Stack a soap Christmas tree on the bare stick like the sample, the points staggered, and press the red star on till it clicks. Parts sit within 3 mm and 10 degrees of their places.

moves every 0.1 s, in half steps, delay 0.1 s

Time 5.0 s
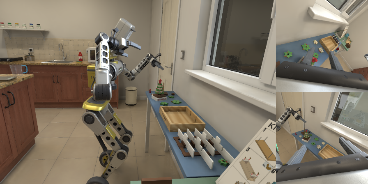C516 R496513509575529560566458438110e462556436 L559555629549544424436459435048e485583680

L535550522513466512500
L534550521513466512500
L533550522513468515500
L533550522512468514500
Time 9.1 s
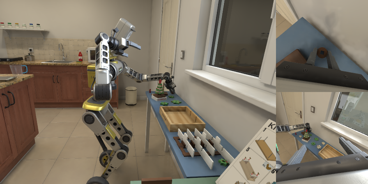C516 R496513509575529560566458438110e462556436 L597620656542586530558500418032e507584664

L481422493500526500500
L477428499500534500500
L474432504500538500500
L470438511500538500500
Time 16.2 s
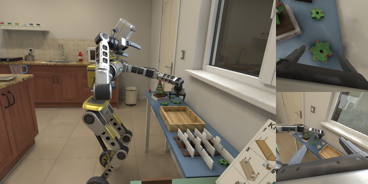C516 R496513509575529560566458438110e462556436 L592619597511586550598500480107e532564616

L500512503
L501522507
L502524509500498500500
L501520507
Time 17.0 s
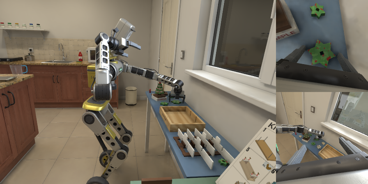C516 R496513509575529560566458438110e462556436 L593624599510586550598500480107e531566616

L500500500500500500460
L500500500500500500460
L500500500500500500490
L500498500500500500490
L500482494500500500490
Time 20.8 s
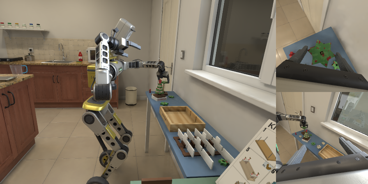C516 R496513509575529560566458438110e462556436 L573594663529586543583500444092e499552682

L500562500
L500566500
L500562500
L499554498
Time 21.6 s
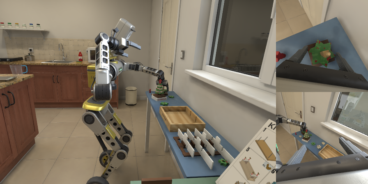C516 R496513509575529560566458438110e462556436 L573615663528586543583500444092e499558681

hold
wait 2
L496480495
L494458490
L491432484500502500500e498474504
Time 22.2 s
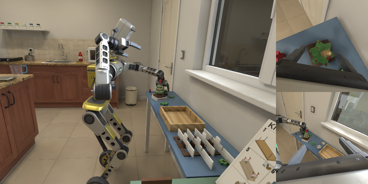C516 R496513509575529560566458438110e462556436 L572614662528586543583500444107e499558681

L488414481500504500486
L487402477500510500500
L488400471498516501500
L494408460498522501500
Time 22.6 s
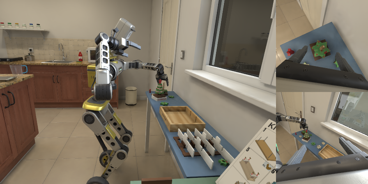C516 R496513509575529560566458438110e463556436 L570600659530586542582500442093e499553682

L503422446500524500500
L515444429500524500500
L522466416500526500500
L532490406500526500500e551492458
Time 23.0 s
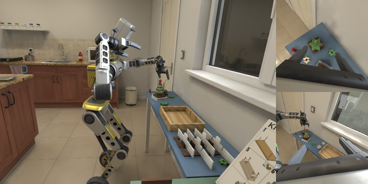C516 R496513509575529560566458438110e463556436 L570580647537586535569500428093e503548680

L538508400500528500500e554494450
L541520398500530500500
L538526398500530500500
L529530397500528500500
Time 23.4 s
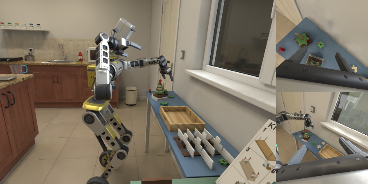C516 R496513509575529559566458438110e463556436 L577580629542586528555500417093e514548669

L520536395500528500500
L507540396499530498500
L495544398499530498500
L485546401500528500500
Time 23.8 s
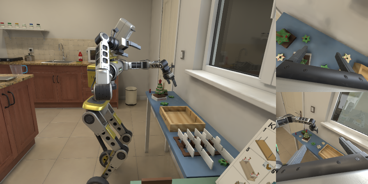C516 R496513509575529559566458438110e463556436 L583587606547586519536501407093e523551657

L474552403498528501500e520520456
L466554407498530501500e515522460
L461552410500530500500e514524458
L459554411499528498500e513526454
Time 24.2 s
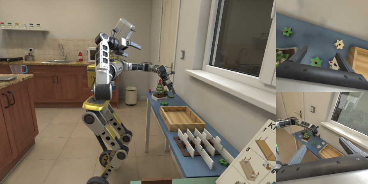C516 R496513509575529559566458438110e463556436 L578599582550587506512500401093e528556647

L462558414499524498500
L469556426500518500500
L477554438498510501500
L491550460498504501500
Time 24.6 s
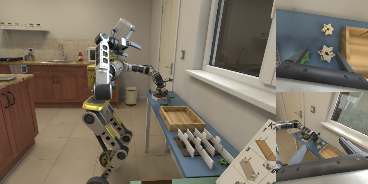C516 R496513509575529559566458438110e463556436 L570611564551586498495500400093e530562637

L503542482500502500500
L505524496
hold
L500500500
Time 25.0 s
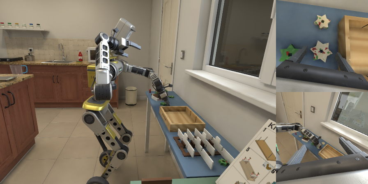C516 R496513509575529559566458438110e463556436 L569619559550586496493500400093e530566632

hold
L500502500
L503510500
L506520500
L507524499
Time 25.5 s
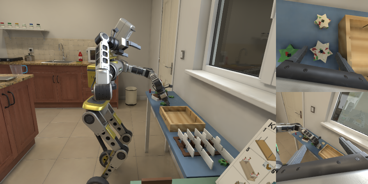C516 R496513509575529560566458438110e463556436 L570621559550586496493500400093e530567632

L507520499
L504512499
hold
hold
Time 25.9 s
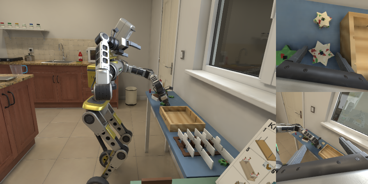C516 R496513509575529560566458438110e463556436 L571624558550586496492500400093e530569631

L500500500500500500460
L500500500500500500460
L500500500500500500460
L500500500500500500490
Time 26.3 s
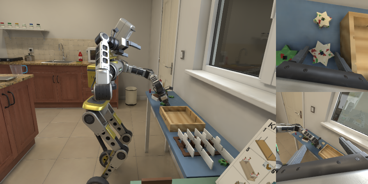C516 R496513509575529560566458438110e463556436 L571625558550586496492500400084e530569631

L498496501500500500490
L493480501500500500490
L489462502
L489444512
L496432525
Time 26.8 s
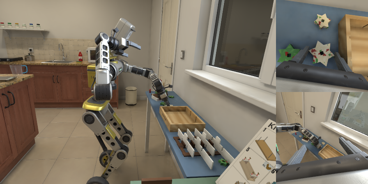C516 R496513509575529560566458438110e463556436 L569621559550586496492500400084e530567632

L507432547500502500500
L521438567500506500500
L533446580500512500500
L538452586500514500500e472464583
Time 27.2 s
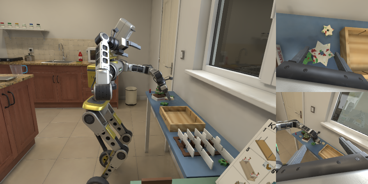C516 R496513509575529560566458438110e463556436 L572605570550586494489500401084e529560642

L541458589500516500500
L541460592500516500500
L536460593500516500500
L528460595500514500500
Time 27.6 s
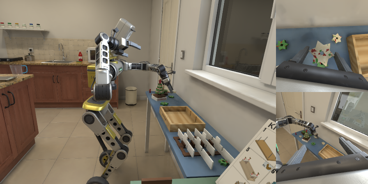C516 R496513509575529560566458438110e462556436 L580596590549586488477500403084e522554659

L518460596500514500500
L509460598502516499500
L498460598502516499500
L488460598500516500500
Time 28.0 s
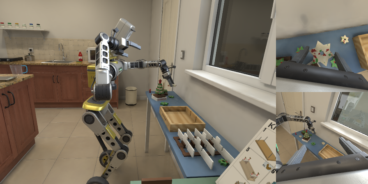C516 R496513509575529560566458438110e463556436 L583588608548586483468500405084e511551672

L481460597500516500500
L477462598500516500500
L472468599501516502500
L472474599501516502500
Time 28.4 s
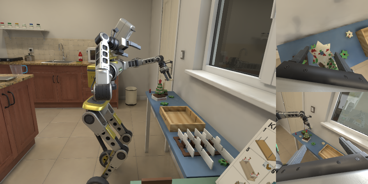C516 R496513509575529560566458438110e463556436 L579579632546586477455500411084e498549683

L477490595500514500500
L480510589500512500500
L488532577500510500500
L494548563500508500500
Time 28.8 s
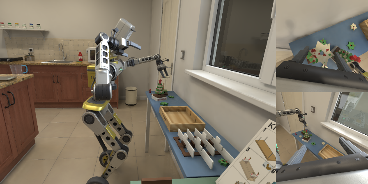C516 R496513509575529560566458438110e463556436 L574578652543586473446500416084e485549689

L500550545
L501542531
L500526516
L499512508
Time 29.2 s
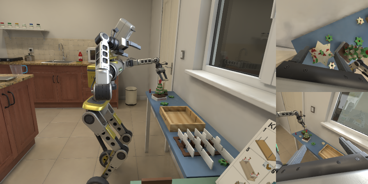C516 R496513509575529560566458438110e462556436 L573587660542586471444499417084e480550691

L500504503
hold
hold
hold
L497506497501502502500
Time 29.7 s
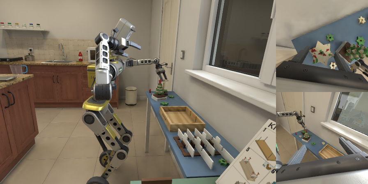C516 R496513509575529560566458438110e462556436 L573589661542586471444500417084e480550691

L497512497
L497516497
L499518498
L500520500
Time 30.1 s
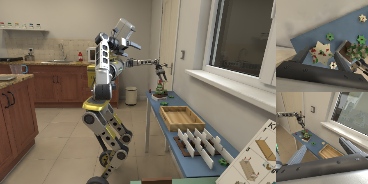C516 R496513509575529560566458438110e462556436 L573591661541587472444500417084e480551691

L500524500
L498532501
L500542500
L500552500
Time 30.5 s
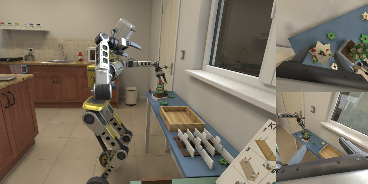C516 R496513509575529560566458438110e462556436 L573598661541587472444500417084e479551691

L500556500
L500554500
L500546500
L500532500
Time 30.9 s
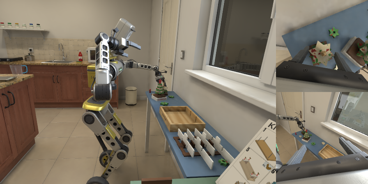C516 R496513509575529560566458438110e462556436 L573609661541587472444500417084e480553691

L500518500502500499515
L500508500
hold
hold
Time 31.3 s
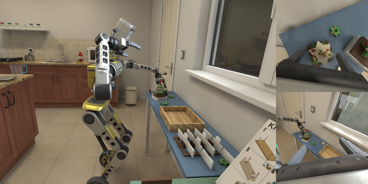C516 R496513509575529560566458438110e462556436 L573613661542587472444501417099e480554691

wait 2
L490486506
L477470510
L462456502
L450452483500500500492
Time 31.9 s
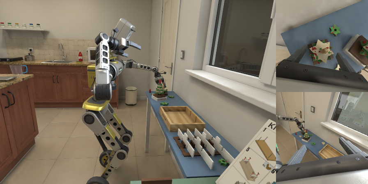C516 R496513509575529560566458438110e462556436 L572611662542587472444501417099e478552691

L442450461
L434452443498498501500
L433456433498496501500
L434460428498494501500
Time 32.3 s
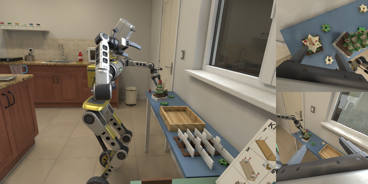C516 R496513509575529560566458438110e462556436 L558599655542586472444501417091e467548693

L438460424500494500500e479498503
L441460421500494500500e493504504
L450458419498494501500
L459456414498494501500
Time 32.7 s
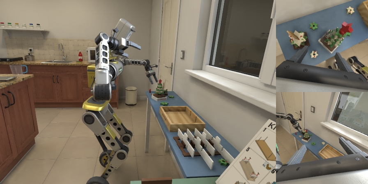C516 R496513509575529560566458438110e462556436 L545590638544586475448501414091e462547694

L472454410500494503500
L489452409498494501500
L505452408498494501500
L516454409500494500500e632492448
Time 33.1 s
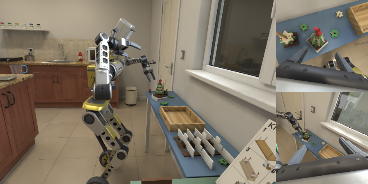C516 R496513509575529560566458438110e463556436 L539582622544587476452500412091e476548692

L526462411500494500500e626486437
L531474414e608484435
L533498426498496501500
L534520438500494500500
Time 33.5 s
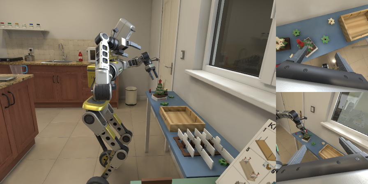C516 R496513509575529559566458438110e462556436 L544572600545587478456500410091e503546680

L534550451500494500500
L535570461499496498500
L534588475499496498500
L532596485500496500500
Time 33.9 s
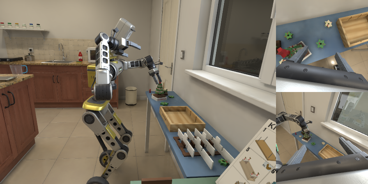C516 R496513509575529560566458438110e463556436 L550579590545587480460500409091e514549670

L530602489500496500500
L530602489e504542489
L528598489
L526590490
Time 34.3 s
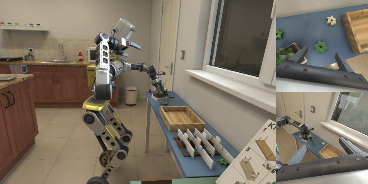C516 R496513509575529559566458438110e463556436 L558603586546587482463500407091e516559666

L520572493
L514550495
L507526499
hold
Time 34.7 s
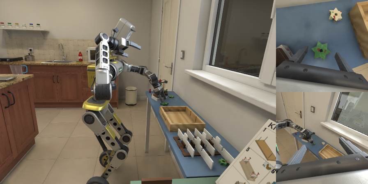C516 R496513509575529559566458438110e463556436 L563618584546587481462500407091e517566663

hold
hold
L504510499498498501500
L509522498
